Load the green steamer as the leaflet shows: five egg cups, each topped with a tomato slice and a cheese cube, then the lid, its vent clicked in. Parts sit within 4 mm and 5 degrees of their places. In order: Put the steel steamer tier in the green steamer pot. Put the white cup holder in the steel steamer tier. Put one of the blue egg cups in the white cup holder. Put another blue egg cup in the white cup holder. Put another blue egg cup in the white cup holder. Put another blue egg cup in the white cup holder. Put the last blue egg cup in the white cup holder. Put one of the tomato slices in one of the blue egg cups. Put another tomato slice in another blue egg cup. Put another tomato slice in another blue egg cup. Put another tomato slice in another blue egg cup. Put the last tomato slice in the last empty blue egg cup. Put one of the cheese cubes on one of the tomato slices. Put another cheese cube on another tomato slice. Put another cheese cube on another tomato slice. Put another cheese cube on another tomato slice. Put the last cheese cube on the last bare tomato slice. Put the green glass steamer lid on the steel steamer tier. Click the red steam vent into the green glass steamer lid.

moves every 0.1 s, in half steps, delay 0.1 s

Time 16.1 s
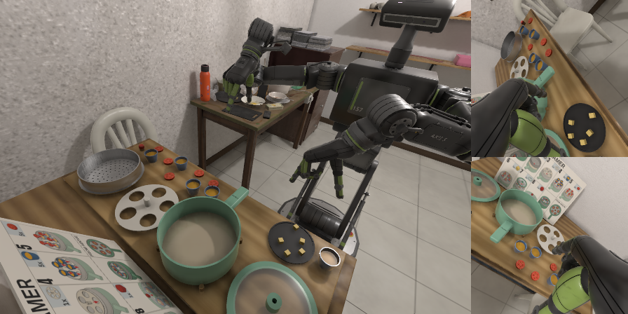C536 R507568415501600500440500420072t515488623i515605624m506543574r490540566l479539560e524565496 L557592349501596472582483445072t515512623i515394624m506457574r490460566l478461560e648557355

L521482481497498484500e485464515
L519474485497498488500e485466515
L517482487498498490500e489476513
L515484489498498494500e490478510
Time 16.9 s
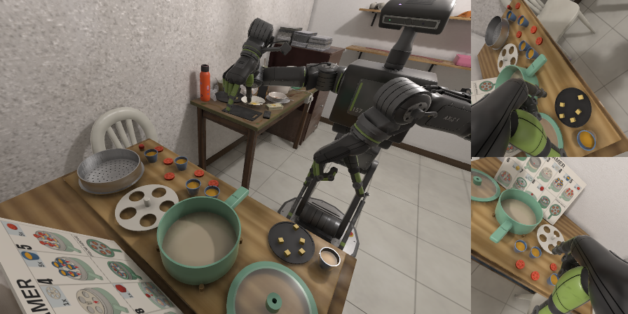C536 R507568415501600500440500420072t515488623i515605624m506543574r490540566l479539560e524566495 L562586342516594469580469448072t515512623i515394624m506457574r490460566l478461560e644545360

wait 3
L504498502
L506496502
hold
hold
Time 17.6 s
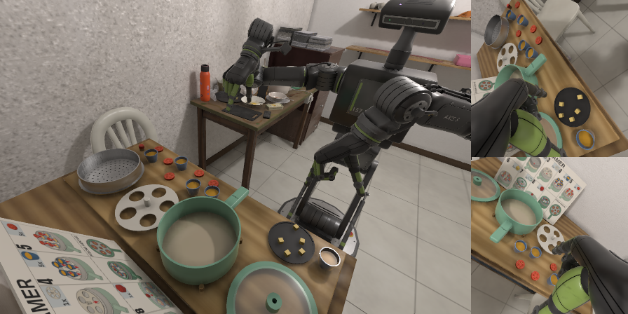C536 R507568415501600500440500420072t515488623i515605624m506543574r490540566l479539560e524566495 L563586342516594469580469448072t515512623i515394624m506457574r490460566l478461560e644544360

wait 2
R506498498500498500500
R510498492498496498500e500496502
R517500485496492496500e500498502
R523502479494490494500e500502500
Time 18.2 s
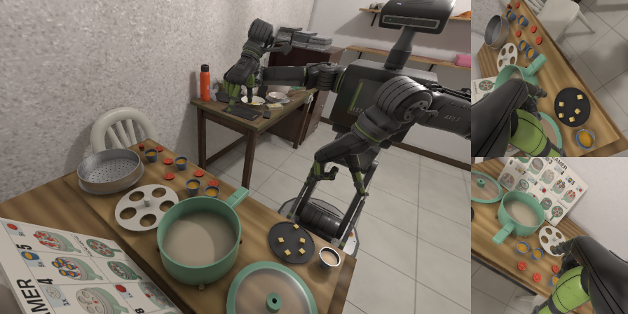C536 R509568414502600499442500419072t515488623i515605624m506543574r490540566l479539560e524566495 L563586342516594469580469448072t515512623i515394624m506457574r490460566l478461560e644544360

R531506471492486490500e500504496
R538506466491484488500e500502496
R544504462489482485500e500502496
R552502460487480481500e498500490
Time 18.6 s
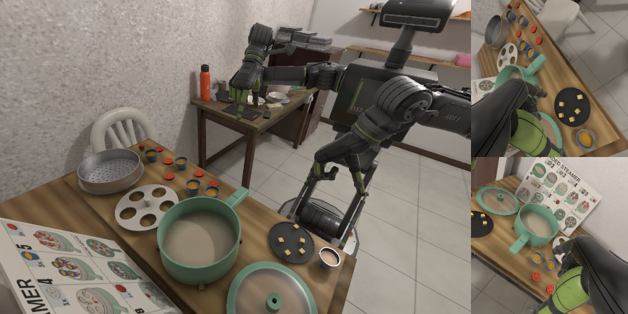C536 R515570407510599493451499413072t515488623i515605624m506543574r490540566l479539560e524566495 L563586342516594469580469448072t515512623i515394624m506457574r490460566l478461560e645544359

R558502457485478479500e498500490
R564498455483478475500e500504494
R568492455479478471500e500500492
R572492455480480467500e500504494
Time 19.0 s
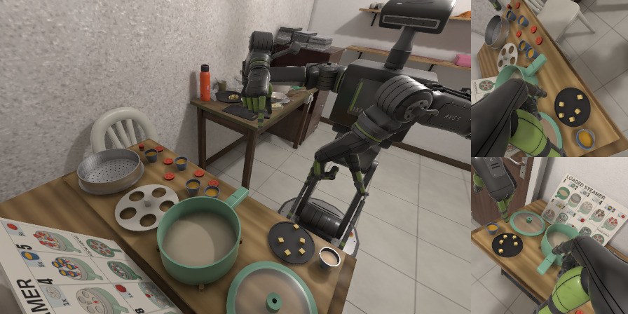C536 R529570397529594485466495406072t515488623i515605624m506543574r490540566l479539560e524565492 L563585342516594469580469448072t515512623i515394624m506457574r490460566l478461560e644544360

R574488456478482461500e500504492
R574478456476484457500e501502488
R570472455478488455500e499498486
R564464457478492451500e499496484
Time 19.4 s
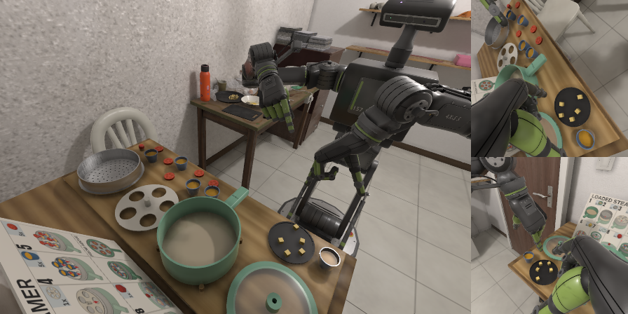C536 R546566386558578476476487404072t515488623i515605624m506543574r490540566l479539560e524566491 L563586342516594469580469448072t515512623i515394624m506457574r490460566l478461560e645544359

R554458459479498445500e501504488
R540452456479504441500e501502486
R524456451481510439500e501502488
R506460450485516439500e501502486
